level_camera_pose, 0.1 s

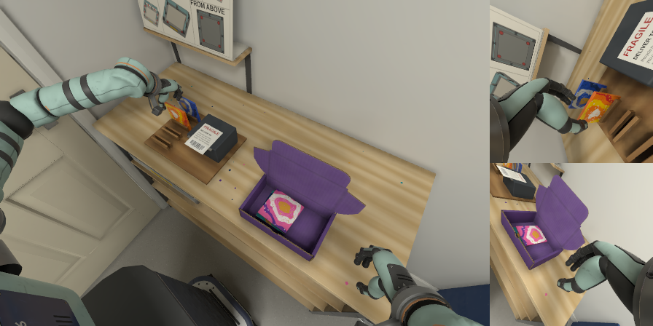R 183 468 55, -14 99 4, 26 0 97, 26, tips 13 20 105, 18 59 105, 3 58 105. L -266 503 560, -28 94 20, -61 -1 -79, 43, tips 12 -12 104, 18 -67 105, 3 -67 105. Base. Camera 646, -5 84 54, 100 6 0
R546617264486599504526500597026t500500500i500500500m500500500 L433626390472594520439499421043t500500500i500500500m500500500 B500500500

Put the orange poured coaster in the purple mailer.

Rm500500501 L433632395472594520441500419043t501500500m500499499
